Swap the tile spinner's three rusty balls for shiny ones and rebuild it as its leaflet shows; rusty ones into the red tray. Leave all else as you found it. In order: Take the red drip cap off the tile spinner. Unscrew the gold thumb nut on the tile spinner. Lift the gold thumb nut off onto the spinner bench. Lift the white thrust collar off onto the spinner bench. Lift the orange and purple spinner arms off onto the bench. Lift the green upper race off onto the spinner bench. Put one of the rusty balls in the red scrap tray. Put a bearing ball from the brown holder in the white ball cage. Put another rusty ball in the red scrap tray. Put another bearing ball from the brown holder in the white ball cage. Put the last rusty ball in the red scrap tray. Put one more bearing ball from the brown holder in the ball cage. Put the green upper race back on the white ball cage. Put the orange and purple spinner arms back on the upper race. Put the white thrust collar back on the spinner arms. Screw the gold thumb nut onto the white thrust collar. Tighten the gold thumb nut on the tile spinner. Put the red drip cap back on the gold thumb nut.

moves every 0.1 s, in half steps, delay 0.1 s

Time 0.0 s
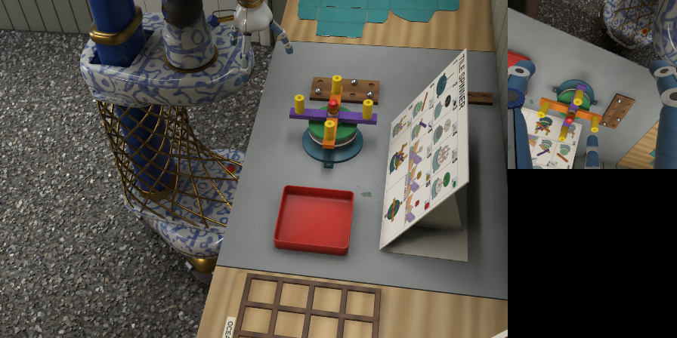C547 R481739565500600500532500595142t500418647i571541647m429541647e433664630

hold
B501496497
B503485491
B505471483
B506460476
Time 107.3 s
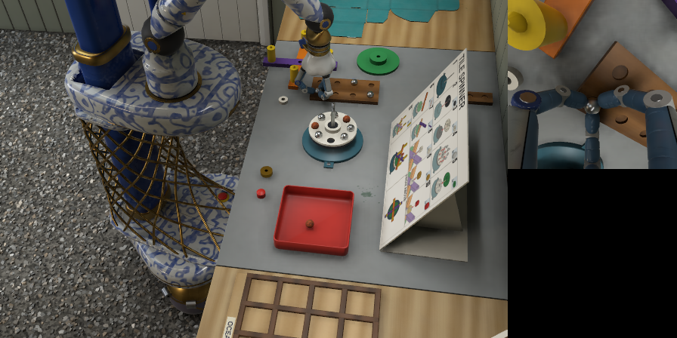C547 R521804602500600500600500492016t500484632i514508632m486508632e468682585

hold
hold
R500482500t500504498i494497496m507497496
R500460500
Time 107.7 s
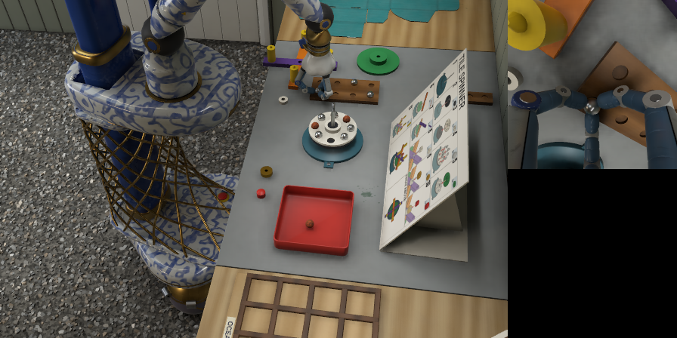C547 R521804602500600500600500492015t500484631i513507632m486508631e468682585

R500434500i494496496
R499414498
R500402500502500499500
R500396497
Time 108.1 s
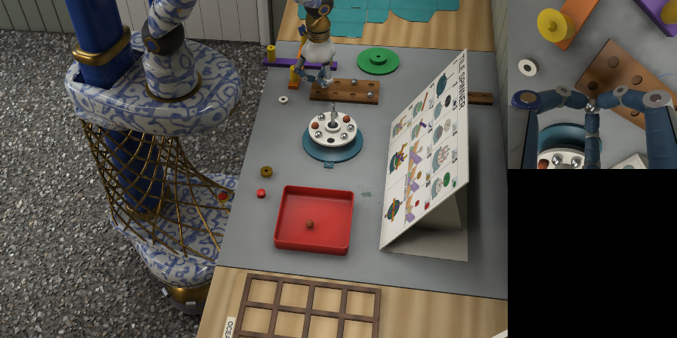C547 R521791602500600500600500492015t500484631i514507631m486508631e460676587

R502396482504500499500
R502404462506500498500
R501430433506500498500
R501456408506500498500
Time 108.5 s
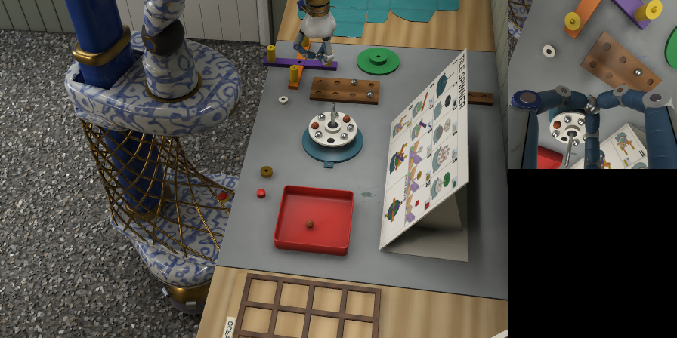C547 R521768598502600502600498493015t500484631i514507631m486508631e447669590

R501480396506500498500e489504464
R500494391505500496500
R499500390503500498500
R500500391503500498500
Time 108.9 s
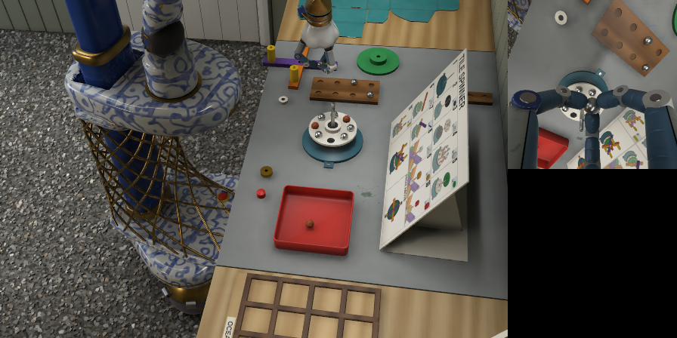C547 R522762577505600507600496493015t500484631i514507631m486508631e444670584

R500500391503500498500
R502506393505500496500
R504526403505500496500
R506552419504502495500
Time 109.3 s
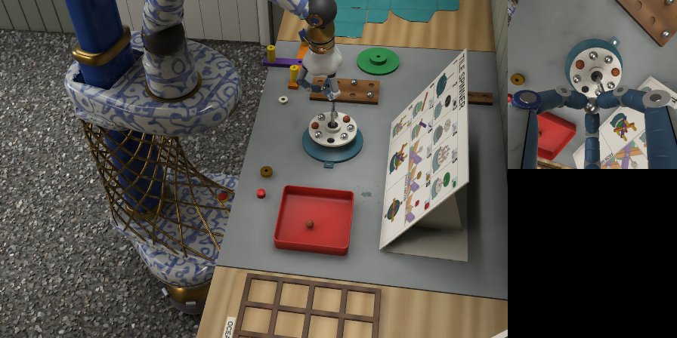C547 R522763553507599511600494493015t500484631i514507631m486508631e445674573

R508580457504500495500
R510596493504500495500
R511594509502500496500
R509580513503500498500
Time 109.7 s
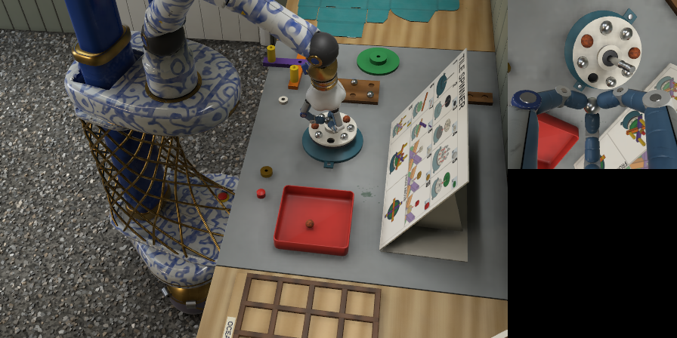C547 R524779542509598515599492492015t500484631i514507631m486508631e450682562

R505554511
R502532506
R502520506
R502516503499500498500
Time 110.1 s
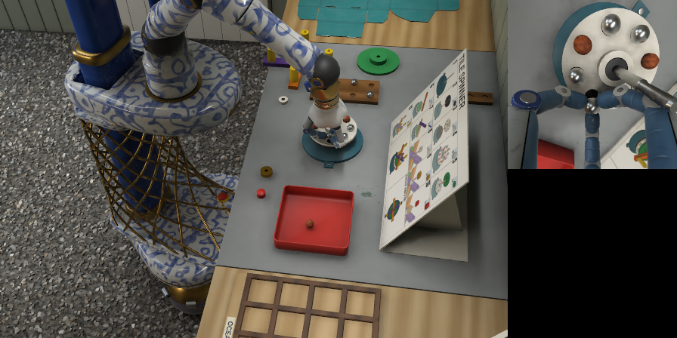C547 R525792544510598516599491492015t500484631i514507631m486508631e454686558

R501510502
Rm506496497
hold
hold
